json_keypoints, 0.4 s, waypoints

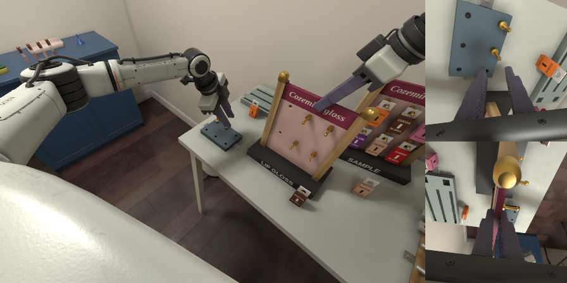R 592 -26 271, 13 40 -91, -95 30 0, 9. L 620 225 89, 32 -28 -90, 95 15 29, 32. Base. Head 28 49. Camera 139 37 557, 58 31 -75, 47 -88 0
{"right": {"points": [576.5, -74.6, 379.3, 605.6, -30.6, 270.6, 578.1, -21.9, 270.6]}, "left": {"points": [582.0, 259.0, 197.6, 644.8, 229.0, 96.5, 596.0, 221.5, 81.6]}, "base": [0.0, 0.0, 0.000], "head": [0.488, 0.854]}

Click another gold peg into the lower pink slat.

{"right": {"points": [576.4, -74.5, 379.3, 601.4, -29.2, 270.6, 582.0, -23.1, 270.6]}, "left": {"points": [627.5, 269.6, 176.1, 662.0, 245.0, 60.9, 611.7, 233.7, 59.8]}, "base": [0.2, -0.1, 0.000]}
